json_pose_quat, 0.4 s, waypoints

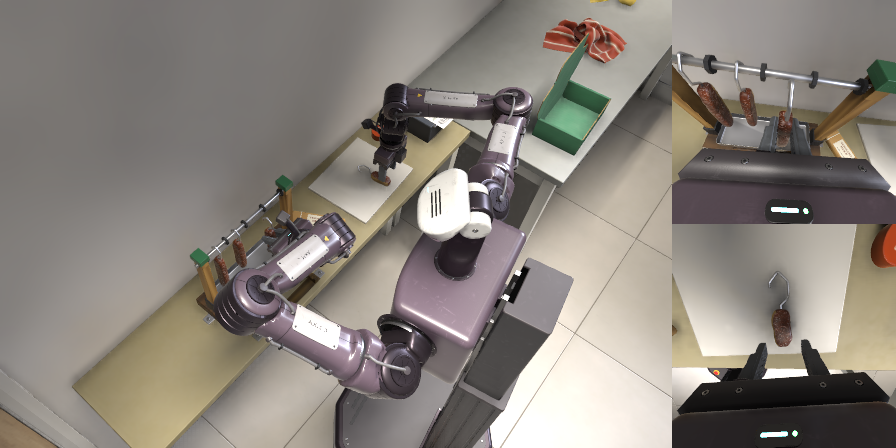R 389 -437 862, 0 0 -100, -5 -100 0, 49. L 492 10 1009, 79 -14 -60, -14 -99 5, 16. Base. Camera -26 623 2230, 27 -49 -83, -86 -51 2
{"right": {"position": [0.389, -0.437, 0.862], "rotation": [0.000, 1.000, -0.027, -0.001], "gripper": 0.049}, "left": {"position": [0.492, 0.010, 1.009], "rotation": [0.053, 0.892, -0.050, 0.445], "gripper": 0.016}, "base": [0.000, 0.000, 0.000]}

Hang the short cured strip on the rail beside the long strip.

{"right": {"position": [0.390, -0.436, 0.861], "rotation": [0.000, 1.000, -0.028, -0.001]}, "left": {"position": [0.512, 0.012, 1.005], "rotation": [0.037, 0.887, -0.068, 0.456], "gripper": 0.014}}
